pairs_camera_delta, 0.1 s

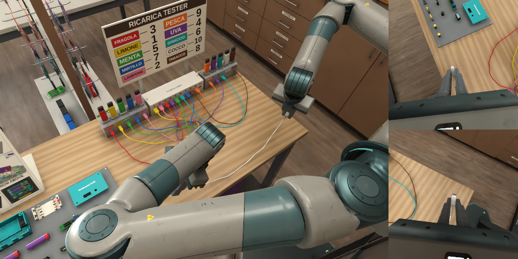R 367 -63 1007, 22 31 93, 81 48 -35, 15. L -62 193 822, -38 65 66, -33 -76 56, 11. Base. Camera 876, 1 -60 -80

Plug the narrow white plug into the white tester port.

R: position x=-50 y=-35 z=+0 rotation rx=+0.5 ry=-8.0 rz=-10.8 grip=-14 | L: position x=-4 y=-51 z=+4 rotation rx=-0.4 ry=+7.7 rz=+10.5 grip=-11 | base forward=+0 left=+0 turn_left=+0.0
